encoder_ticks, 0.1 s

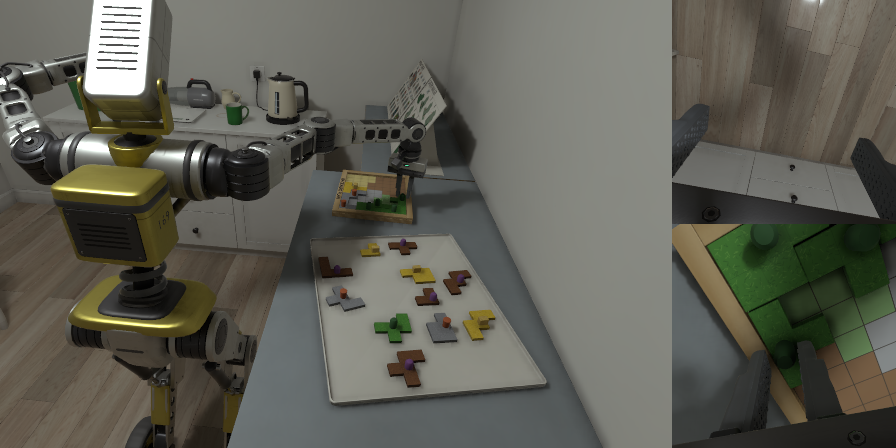R joints 89 19 92 49 89 88 128, 451 -599 49, 0 0 -100, 27 96 0, 22. L joints 116 48 -102 91 -73 97 -138, 469 254 195, 0 0 -100, 0 100 0, 110. Torso joints 368. Base. Camera -693 -462 644, 84 5 -54, 9 -99 4
3065,2268,3099,2601,3062,3047,3502,22,3364,2594,889,3079,1218,3155,478,110,368,0,0,2048

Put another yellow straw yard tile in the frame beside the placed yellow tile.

3088,2264,3085,2629,3050,3065,3489,22,3365,2594,889,3079,1219,3155,478,110,368,0,0,2048
